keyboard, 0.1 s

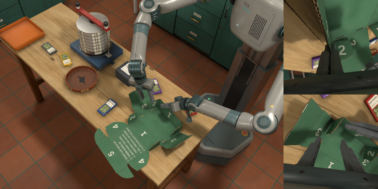R 61 1292 928, 25 97 -3, 87 -23 -44, 53. L 158 1370 936, -57 71 42, -78 -29 -56, 2. Base. Camera 1420, 2 80 59, 100 -2 0

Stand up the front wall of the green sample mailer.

R> a9 s7 k2 q8 j2 z22 L> a3 s2 i2 l3 x2
